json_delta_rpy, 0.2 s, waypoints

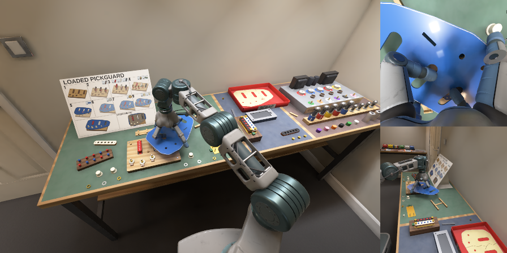R 596 238 42, 0 -1 -100, -72 69 0, 41, tips 0 -30 128, 118 0 143, 0 30 128, -101 0 154. Base. Head -3 44. Camera 22 159 650, 72 -3 -69, -5 -100 0

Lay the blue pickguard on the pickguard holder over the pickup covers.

{"arm": {"position": {"x": -20.4, "y": 35.2, "z": -0.1}, "rotation": {"roll": 0.5, "pitch": 0.0, "yaw": -13.0}, "grip": 0.16, "thumb": {"thumb_x": 0.0, "thumb_y": 6.0, "thumb_z": -4.5}, "index": {"index_x": -6.8, "index_y": 0.0, "index_z": 4.9}, "middle": {"middle_x": 0.0, "middle_y": -10.3, "middle_z": -7.0}, "ring": {"ring_x": 3.7, "ring_y": 0.0, "ring_z": 1.9}}, "head": {"pan": 0.1, "tilt": 0.0}}
